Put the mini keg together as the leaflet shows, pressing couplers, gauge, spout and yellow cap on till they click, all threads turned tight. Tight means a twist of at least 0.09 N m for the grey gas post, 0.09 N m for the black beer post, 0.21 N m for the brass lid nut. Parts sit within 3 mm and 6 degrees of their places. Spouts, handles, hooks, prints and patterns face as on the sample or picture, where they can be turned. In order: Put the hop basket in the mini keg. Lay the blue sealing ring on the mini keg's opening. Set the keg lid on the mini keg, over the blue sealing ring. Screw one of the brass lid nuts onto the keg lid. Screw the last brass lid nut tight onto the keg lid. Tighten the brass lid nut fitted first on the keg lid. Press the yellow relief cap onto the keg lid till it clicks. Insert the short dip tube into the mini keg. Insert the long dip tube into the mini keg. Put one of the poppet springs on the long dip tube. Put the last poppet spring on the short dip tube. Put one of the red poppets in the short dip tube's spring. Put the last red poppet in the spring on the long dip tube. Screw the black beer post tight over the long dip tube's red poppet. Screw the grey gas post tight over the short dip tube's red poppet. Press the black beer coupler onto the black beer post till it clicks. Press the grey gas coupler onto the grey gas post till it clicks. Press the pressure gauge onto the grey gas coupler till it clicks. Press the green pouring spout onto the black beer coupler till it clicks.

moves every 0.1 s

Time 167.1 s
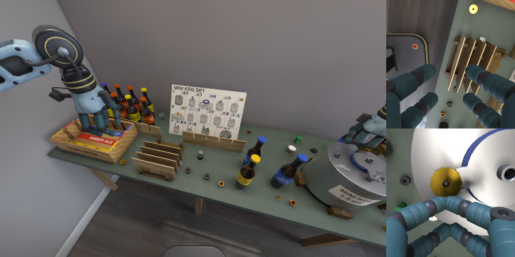C545 R660603338500600500442500419000t518493627i519500624m481505627r481494627e625546269 L439574330500600500499500600031t518523631i519477631m481477631r481523631e390533272 E500545

Rt500508497i500492497m500486493r500515493
Rt501505499i500496500m500491496r500510496
Rt501502500i500500501m500494497r500507497
Rt501500501i500503502m500497499r500503499
Rt501495501i500510503m500505501r500496501
R503501495t501491503i500515505m500510503r500490503
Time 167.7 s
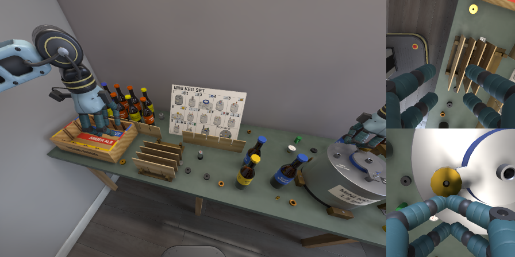C545 R660603338500600500442500419000t518492629i519503627m481507628r481493628e625546269 L439574330500600500499500600031t518523631i519477631m481477631r481523631e390533272 E500545

Rt501491503i500515505m500510503r500490503
Rt501492502i500511503
Rt501494501i500505501
Rt501495501i500501500
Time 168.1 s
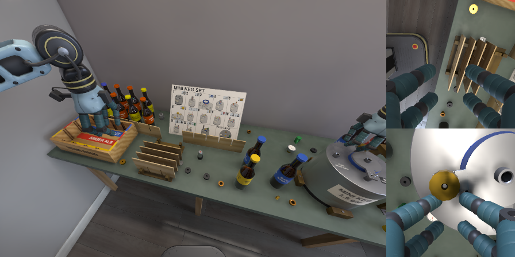C545 R660603338500600500442500419018t518483631i519517631m481516631r481484631e625546269 L439574330500600500499500600031t518523631i519477631m481477631r481523631e390533272 E500545

Rt501493501i500503500m500505500r500495500
Rt501493500i500503500m500504500r500496500
hold
hold
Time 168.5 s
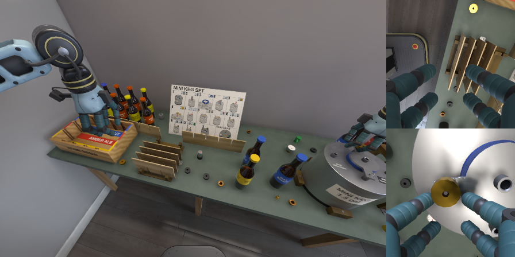C545 R660604337500600500442500419029t519475632i519520631m481520631r481480631e624546269 L438574330500600500499500600031t518523631i519477631m481477631r481523631e389533272 E500545

Rt500497500i500504500m500504500r500496500
Ri500504500
Rt500497500i500506500m500506500r500494500
Rt500499500i500505500m500505500r500495500
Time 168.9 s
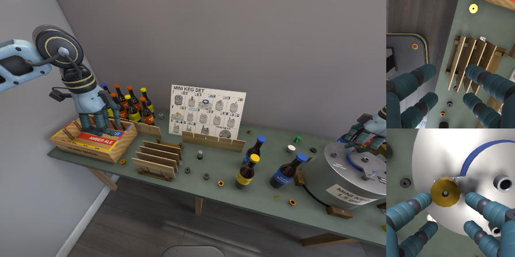C545 R660604337500600500442500419035t519473631i519523631m481523631r481477631e624546269 L438574330500600500499500600031t518523631i519477631m481477631r481523631e389533272 E500545

hold
hold
Rt500497500i500505500m500505500r500495500
hold
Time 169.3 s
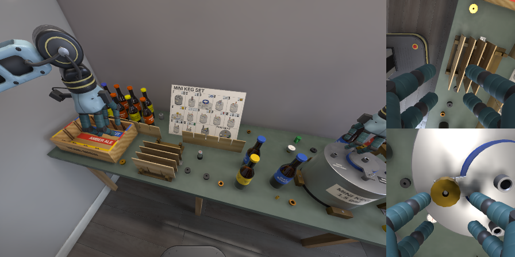C545 R660604337500600500442500419043t519470631i519529631m481529631r481471631e624546269 L438574330500600500499500600031t518523631i519477631m481477631r481523631e389533272 E500545

hold
hold
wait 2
R504499498
R508499497t500505500i500495500m500494500r500505500
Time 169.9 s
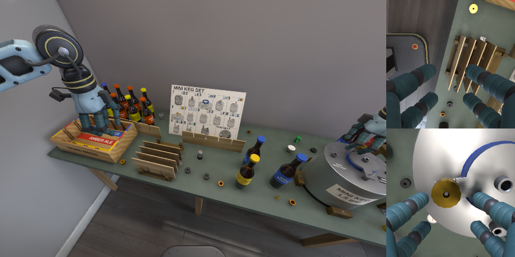C545 R661604337500600500442500419046t519469631i519531631m481531631r481469631e624546270 L438574330500600500499500600031t518523631i519477631m481477631r481523631e389533272 E500545

R507499497500499500500
R503499497500496500500t500502500i500498500m500498500r500502500
R499499497500489500500t500507499i500490498m500490498r500510498
R498499496500480500500t500502500i500498500m500498500r500502500
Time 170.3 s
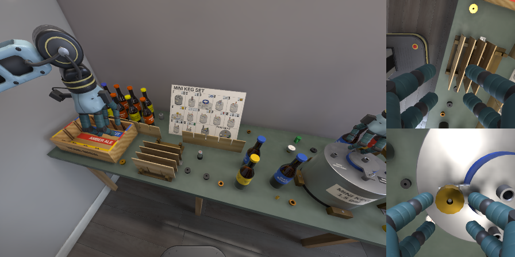C545 R663604336500600500448500415033t519476631i519524631m481524631r481476631e624547270 L438574330500600500499500600031t518523631i519477631m481477631r481523631e389533272 E500545

R497499493500463500500i500499500r500501500
R497499490500447500500
R498499488500435500500m500502500
R500498488501430500500
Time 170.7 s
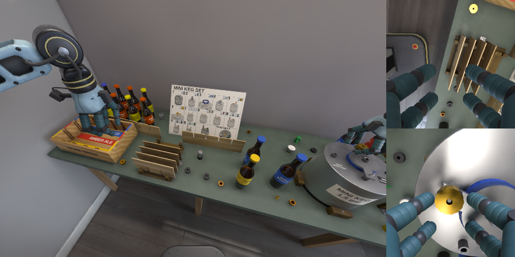C545 R662604334500600500507500400034t519475631i519525631m481525631r481475631e625547267 L438574330500600500499500600031t518523631i519477631m481477631r481523631e389533272 E500545

R502499488501429500500
R504499489501429500500
R506499490500429500500
R507499492500429500500e499498498
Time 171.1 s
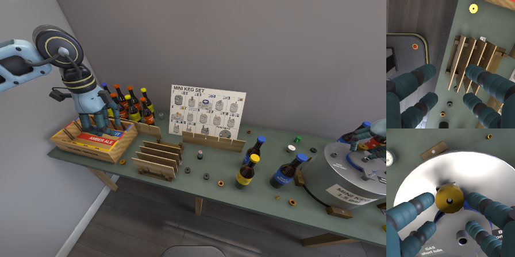C545 R664604331500600500579500439034t519475631i519525631m481525631r481475631e627548263 L438574330500600500499500600031t518523631i519477631m481477631r481523631e389533273 E500545

R509499494500429500500
R510499496500429500500
R510499499500428500500
R509499501501430500500
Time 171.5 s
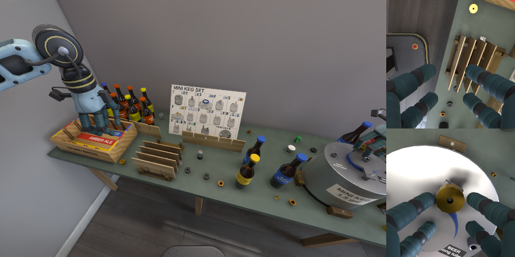C545 R668603330499600500598501518034t519475631i519525631m481525631r481475631e626547265 L438574330500600500499500600031t518523631i519477631m481477631r481523631e389533273 E500545

R507499502501441500500
R505499502501453499500
R504499502500462499500
R502499502500468499500
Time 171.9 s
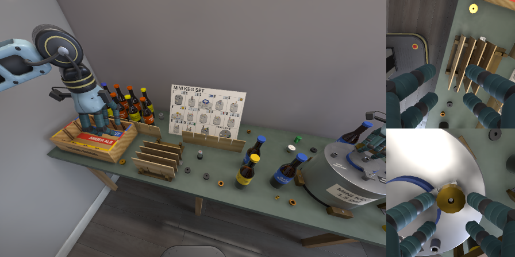C545 R670603331500600500577500564034t519475631i519525631m481525631r481475631e625548268 L438574330500600500499500600031t518523631i519477631m481477631r481523631e389533272 E500545

R500499501500477500500e498509507
hold
hold
R500499498
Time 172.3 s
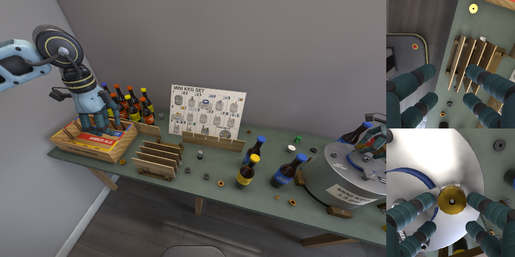C545 R670604331500600500562500578034t519475631i519525631m481525631r481475631e624550269 L438574330500600500499500600031t518523631i519477631m481477631r481523631e389533272 E500545

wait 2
Rt500499500
Rt500496500i500503500m500503500r500496500
hold
Ri500503500r500497500
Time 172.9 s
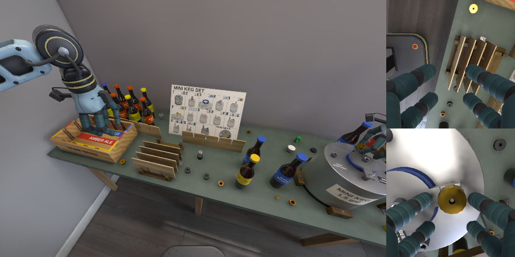C545 R670604331500600500562500578039t519472631i519527631m481527631r481473631e624550269 L438574330500600500499500600031t518523631i519477631m481477631r481523631e389533272 E500545

hold
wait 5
R499499499500500499500t500501500i500499500m500499500r500501500
R499499500t500505499i500494499m500494499r500506499
Rt500505500i500495500m500495500r500505500
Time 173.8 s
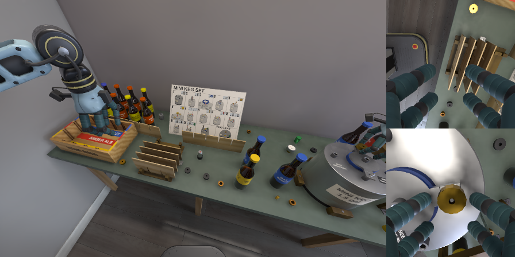C545 R670604331500600500562500578038t519473631i519527631m481527631r481473631e625550269 L438574330500600500499500600031t518523631i519477631m481477631r481523631e389533272 E500545

Rt500512500i500488500m500488500r500512500
Rt500507500i500494500m500494500r500506500
Rt500504498i500494498m500494498r500506498
Rt500506496i500488495m500491496r500509496
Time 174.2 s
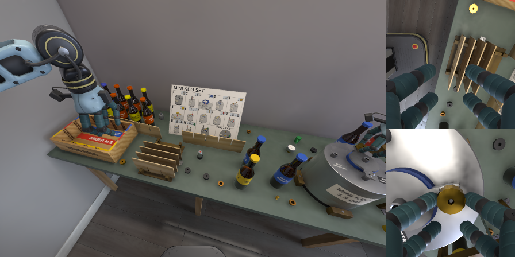C545 R670604331501600500562500578027t519479631i519522631m481518631r481482631e624550269 L438574330500600500499500600031t518523631i519477631m481477631r481523631e389533272 E500545

Rt500509496i500484494m500488495r500512495
R499498499500503500500
R498498498500506500500t500511497i500484495m500493498r500507498
R498498497500513500500
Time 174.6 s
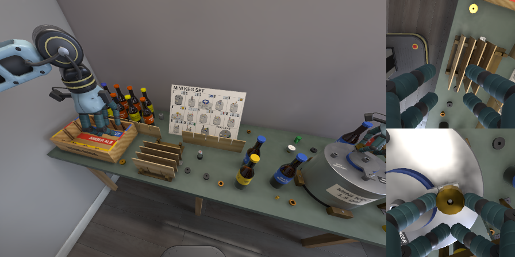C545 R670604331500600500564500577025t519480630i519520630m481508626r481492626e624550269 L438574330500600500499500600031t518523631i519477631m481477631r481523631e389533272 E500545

R497498497500517500500m500498500r500502500
R498498497500514500500
R498498498
hold
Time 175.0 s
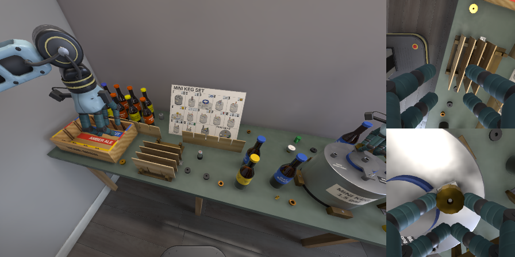C545 R670604331501600500576500565023t519480630i519519630m481507627r481493627e625550269 L438574330500600500499500600031t518523631i519477631m481477631r481523631e389533272 E500545

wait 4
R498498499
hold
hold
hold
R496498498501520500500
R493498496501539500500
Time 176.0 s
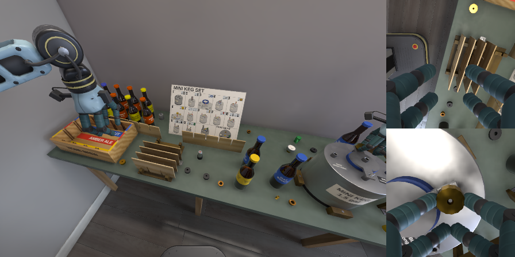C545 R669604331500600500579500561023t519480630i519520630m481507627r481493627e625550268 L438574330500600500499500600031t518523631i519477631m481477631r481523631e389533272 E500545

R491498496501553500500
R490498496500558500500
R490498497500559500500
R490499498500560500500
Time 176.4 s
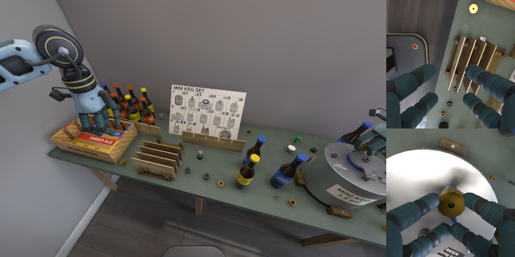C545 R667603330501600500599499511022t519482630i519520631m481507627r481493627e627551264 L438574330500600500499500600031t518523631i519477631m481477631r481523631e389533272 E500545

R490499498500560500500t500507498i500484494
R491498498500557500500
R493499497500541501500t500504499
R495500497t500504499i500490497
